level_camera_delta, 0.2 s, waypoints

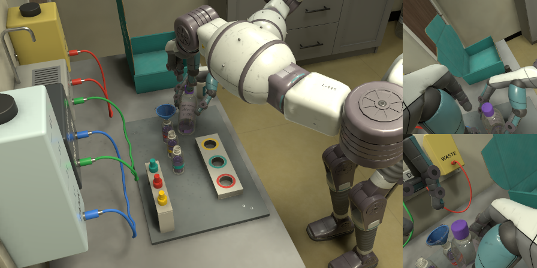R -53 799 1003, -44 55 -71, -86 -2 51, 46, tips 21 24 153, 30 90 155, 6 89 155. L -60 685 971, 0 100 1, 53 1 -85, 19, tips 22 -31 153, 22 -86 155, 9 -54 92. Base. Camera 901, -1 67 74, 100 2 0

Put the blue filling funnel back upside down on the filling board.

R500502501501500500484t500532492i499478495m500490497 L498506490510473505501t500500500i500500500m500500500 B500500500
